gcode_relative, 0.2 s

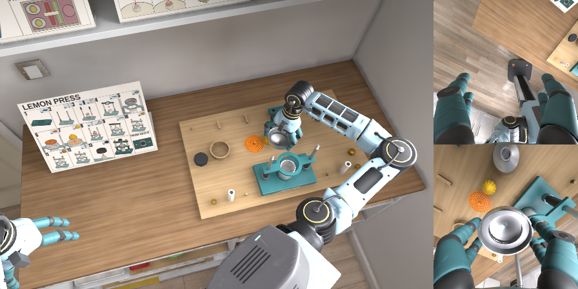R 342 -464 1038, -1 14 -99, -99 -14 -1, 75, tips 19 -46 131, 19 45 131, -19 47 131, -19 -47 131. L 412 260 1386, 0 0 -100, 0 -100 0, 112, tips 19 66 131, 19 -66 131, -19 -66 131, -19 66 131. Base. Camera 98 81 2047, 33 -32 -89, -69 -72 0

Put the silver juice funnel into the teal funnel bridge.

T1 G91 G1 X-36.1 Y15.0 Z4.0 A-4.0 B-0.6 C-3.5 S60.3
T2 G91 G1 X-0.1 Y0.3 Z-0.1
